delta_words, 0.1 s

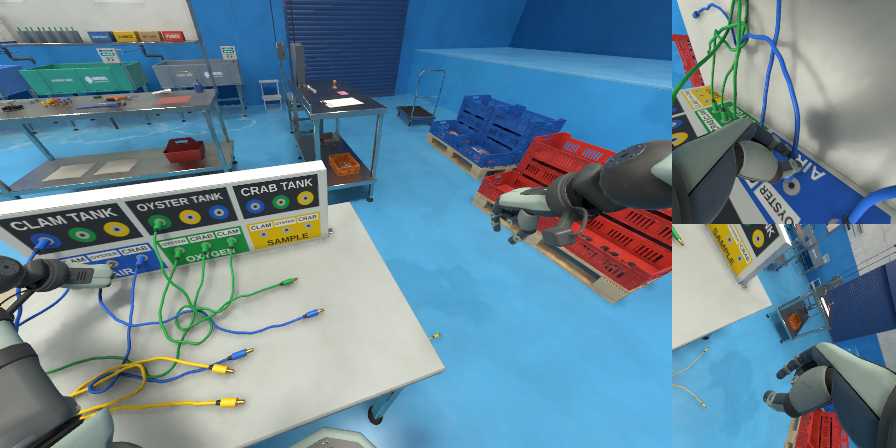R 319 291 304, 20 98 6, -32 1 95, 11, tips 13 22 104, 13 56 105, 5 36 62, -8 34 55. L -598 491 339, -49 69 53, -87 -41 -27, 0, tips 14 -31 105, 16 -45 106, 6 -38 53, -8 -36 47. Base. Head 7 41. Camera 1369, 0 66 75, 100 0 0

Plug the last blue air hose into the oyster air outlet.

R right 0 tipaway 0 open 1t500499500i500501500m500500501r500500500 L right 0t500486495i500514495m500500500r500500500 B500500500
